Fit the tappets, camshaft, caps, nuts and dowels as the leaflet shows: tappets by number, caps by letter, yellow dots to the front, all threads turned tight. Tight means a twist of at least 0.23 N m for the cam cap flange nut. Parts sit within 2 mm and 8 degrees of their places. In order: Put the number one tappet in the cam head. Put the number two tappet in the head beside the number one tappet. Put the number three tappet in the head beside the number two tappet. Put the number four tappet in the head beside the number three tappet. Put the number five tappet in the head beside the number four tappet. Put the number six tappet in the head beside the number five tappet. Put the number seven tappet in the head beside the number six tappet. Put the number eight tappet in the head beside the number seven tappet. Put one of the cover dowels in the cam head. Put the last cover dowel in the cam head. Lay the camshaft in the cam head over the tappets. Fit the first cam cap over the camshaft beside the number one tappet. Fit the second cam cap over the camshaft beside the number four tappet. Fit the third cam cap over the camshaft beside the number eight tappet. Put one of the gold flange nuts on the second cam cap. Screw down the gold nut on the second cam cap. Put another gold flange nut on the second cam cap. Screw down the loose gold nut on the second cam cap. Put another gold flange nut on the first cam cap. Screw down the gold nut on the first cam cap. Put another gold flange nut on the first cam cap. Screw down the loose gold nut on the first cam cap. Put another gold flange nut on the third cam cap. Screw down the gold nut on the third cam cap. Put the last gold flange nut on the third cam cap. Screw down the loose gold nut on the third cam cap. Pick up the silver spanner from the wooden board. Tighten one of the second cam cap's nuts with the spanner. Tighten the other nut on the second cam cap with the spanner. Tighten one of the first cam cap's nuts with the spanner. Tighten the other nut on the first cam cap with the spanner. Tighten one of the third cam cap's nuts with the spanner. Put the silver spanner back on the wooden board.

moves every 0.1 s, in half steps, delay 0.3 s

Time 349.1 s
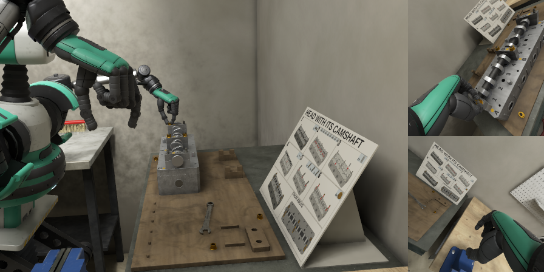C514 R463530397500600500600500507030t515516625i515578626m506544574r490540566l478539559e401544352 L463582625505600496426506568002t517466624i516443625m506455563r490457556l478458551e373545607

L499498498502530503500
L497498500502520503500
L498500501501518502500
L501500502501518502500t495488496
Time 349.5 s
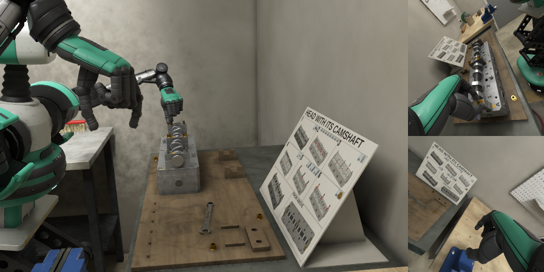C514 R463530397500600500600500507030t515516625i515578626m506544574r490540566l478539559e402544352 L463582625503600495466506594003t519467624i516443625m506455563r489457556l478458551e390551607

L503500500501518502500
L503500500501518502500
L503500500501520502500e524492494
L504500499501520502500e522480496
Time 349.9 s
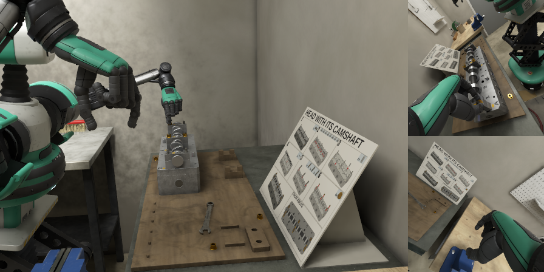C514 R463530397500600500600500507030t515516625i515578626m506544574r490540566l478539559e402544352 L462582625502600494479506598002t518466624i517443625m506455563r489457556l478458551e395552606

L504500499503518500500e517470499
Re497502500 L504500499503518500500t493489496e516468495
L503500500501518502500e516466495
L503498500501512502500
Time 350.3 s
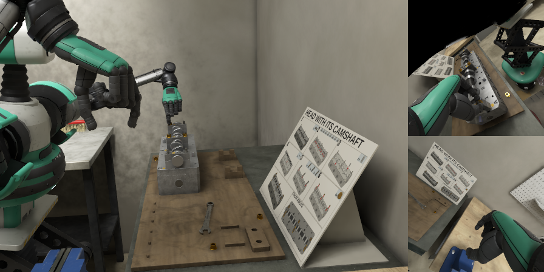C514 R463530397500600500600500507030t515516625i515578626m506544574r490540566l478539559e401544352 L462582625501600494491506599001t519466624i517444624m506455563r489457556l478458551e398549606

hold
L503500500
L503502500
L501504502501498502500t501490497i501507497e496492501
